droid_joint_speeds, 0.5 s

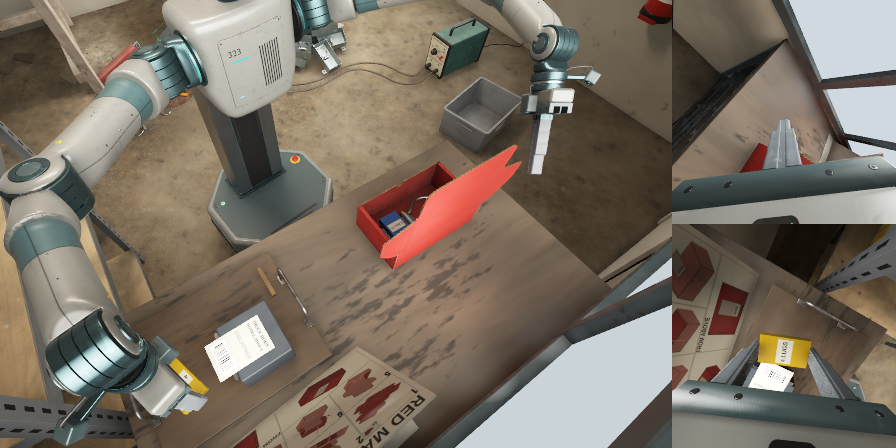R joints 107 48 -98 51 -84 101 -99, 706 -551 133, 0 0 -100, -98 -22 0, 84. L joints 112 47 -111 76 120 -46 69, 824 289 171, 53 -47 -71, 53 -47 71, 0. Torso joints 527. Base. Camera 940 -400 811, -39 33 -86, 64 77 0

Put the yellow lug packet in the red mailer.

[0.06, -0.01, -0.04, 0.65, 0.15, -0.05, 0.79, 0.38, 0.00, 0.00, 0.00, 0.00, 0.00, 0.00, 0.00, 1.00, -0.001, 0.000, 0.000, 0.000]
